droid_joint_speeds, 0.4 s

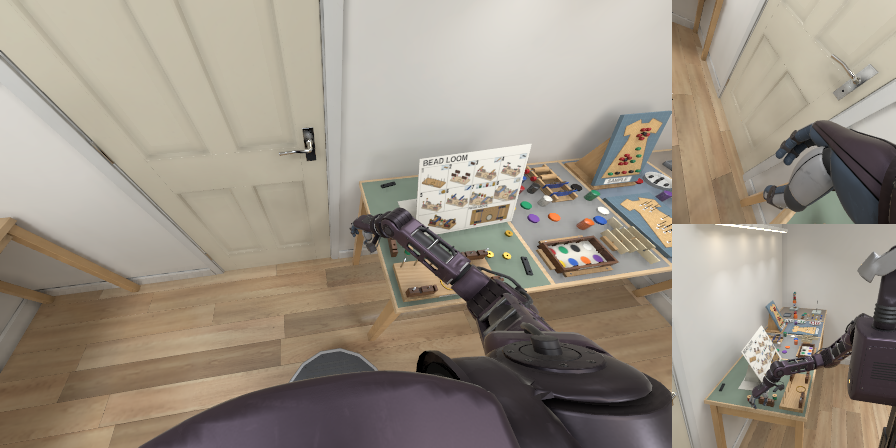R joints 22 36 -39 93 41 -52 0, 496 -146 115, 0 0 -100, 85 53 0, 33, tips 12 16 104, 20 62 105, 5 62 105, -8 34 56, -18 32 50. Torso joints 838. Base. Head -8 55. Camera 122 -11 749, 57 -8 -82, -14 -99 0

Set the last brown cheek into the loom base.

[0.00, -0.01, 0.00, 0.00, -0.01, 0.00, 0.00, 0.59, 0.000, 0.000, 0.000, 0.000, 0.000, 0.000, 0.000, 0.000, 0.000, 0.000, 0.000, 0.000, 0.000, 0.000, 0.000, 0.000, -0.103, -0.281, 0.435, 0.00, 0.00]
